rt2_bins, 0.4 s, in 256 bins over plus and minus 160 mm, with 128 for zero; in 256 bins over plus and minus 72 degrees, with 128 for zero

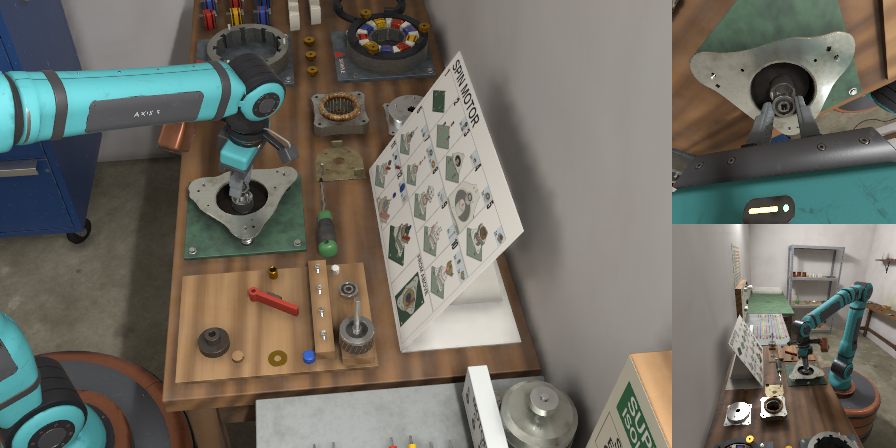R 517 117 873, -14 14 -98, -71 -71 0, 31. Camera 233 -841 1801, 30 62 -73, 89 -46 -1

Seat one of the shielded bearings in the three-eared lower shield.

0 128 128 125 128 128 128 205
